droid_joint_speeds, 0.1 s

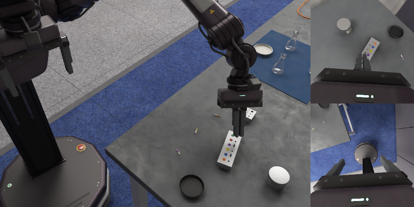R joints 148 3 -102 89 -84 58 173, 373 51 294, 0 0 -100, 0 -100 0, 110. L joints -43 121 15 80 -22 33 90, 610 458 56, 48 -31 -82, -54 -84 0, 3. Torso joints 639. Camera 896 -31 715, -56 40 -72, 58 81 0

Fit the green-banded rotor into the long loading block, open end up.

[0.00, 0.01, 0.00, 0.00, 0.00, 0.00, 0.00, 0.00, -0.01, -0.04, -0.03, -0.01, 0.02, 0.00, -0.04, 1.00, 0.000]
